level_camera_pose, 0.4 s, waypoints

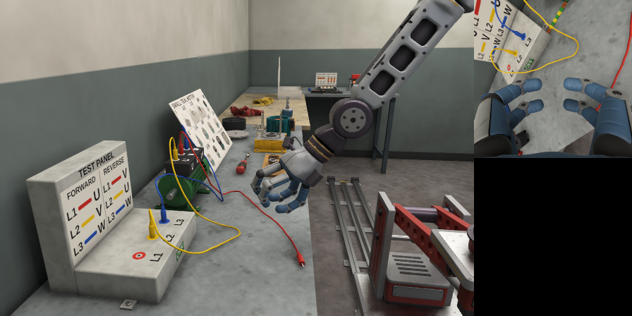R 60 332 675, -65 76 4, 67 55 50, 29, tips 19 -23 131, 18 23 131, -18 23 131, -18 -23 131. Base. Camera 458, 0 32 95, 100 1 0
R515583419435576504567555550029t500500500i500500500m500500500r500500500 B500500500

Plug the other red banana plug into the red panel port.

R527593416466594500591533525029
